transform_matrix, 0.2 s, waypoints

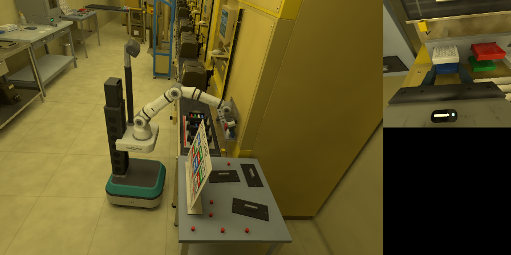R 766 -120 123, 37 4 -93, -10 99 0, 50. Base. Camera 417 -1481 1048, 2 83 -56, 99 4 10
matrix: -0.925 -0.103 0.366 0.766 -0.094 0.995 0.042 -0.120 -0.368 0.004 -0.930 0.123; gripper: 0.050
base: 0.000 0.000 0.000

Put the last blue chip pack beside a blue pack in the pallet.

matrix: -0.921 -0.101 0.376 0.765 -0.096 0.995 0.033 -0.119 -0.378 -0.005 -0.926 0.179; gripper: 0.042
base: 0.001 0.000 0.000
